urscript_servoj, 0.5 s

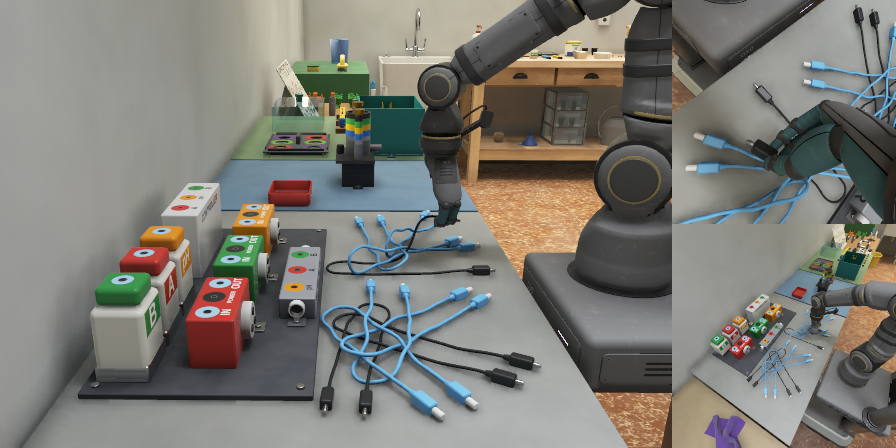R joints 29 -5 8 131 2 55 -114, 305 -125 83, 0 -59 -81, -4 81 -59, 7, tips 13 27 105, 18 48 106, 3 44 105. Torso joints 519. Base. Camera 476 863 415, 0 -94 -33, -100 0 0
servoj([0.5088, -0.0915, 0.1370, 2.2949, 0.0278, 0.9668, -1.9906])
rq_move(233)
set_thumb([0.013, 0.027, 0.105])
set_index([0.018, 0.048, 0.106])
set_middle([0.003, 0.044, 0.105])
set_torso([0.519])
set_base([0.000, 0.000, 0.0000])

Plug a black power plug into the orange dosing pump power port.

servoj([0.5205, -0.1576, 0.3124, 2.3528, -0.3369, 0.3520, -1.5981])
rq_move(254)
set_thumb([0.014, 0.046, 0.098])
set_index([0.017, 0.036, 0.101])
set_middle([0.003, 0.038, 0.102])
set_base([0.000, 0.000, 0.0001])
